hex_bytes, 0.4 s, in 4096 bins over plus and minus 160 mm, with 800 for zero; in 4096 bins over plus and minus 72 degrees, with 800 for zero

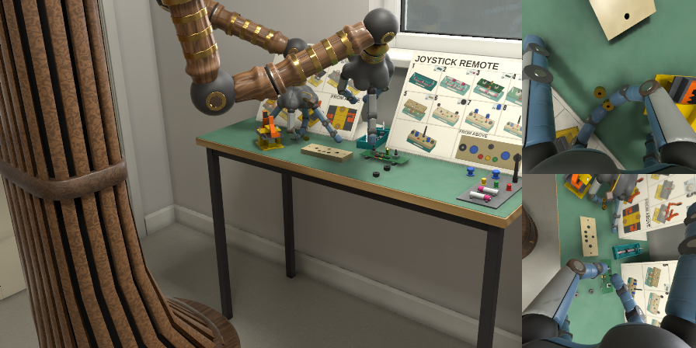R 246 431 1595, -6 77 64, 100 0 9, 14, tips 0 -17 178, 146 0 157, 0 17 179, -146 0 158. L 89 625 1861, 0 100 -1, -42 0 -91, 14, tips 0 16 162, 134 0 167, 0 -18 162, -136 0 166. Base. Camera 629, -2 37 93, 100 6 0

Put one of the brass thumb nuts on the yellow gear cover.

7FF804804800800800EDC8008008008008008008008008008008008007F480F5AD8007F7844FFC800800800800800800800800800870801849800800800
